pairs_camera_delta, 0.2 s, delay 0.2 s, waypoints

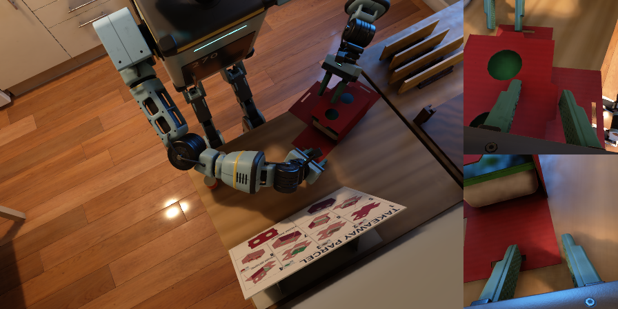R 281 8 1080, 61 -28 74, 71 62 -35, 47. L 317 -194 1080, -33 83 45, -64 -54 54, 44. Base. Camera 1038, -11 -39 -91

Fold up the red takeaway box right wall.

R: position x=+1 y=+1 z=+4 rotation rx=+0.2 ry=-0.1 rz=+1.1 grip=-14 | L: position x=+1 y=+1 z=+0 rotation rx=+0.1 ry=-0.1 rz=+0.0 | base forward=+0 left=+1 turn_left=+0.0
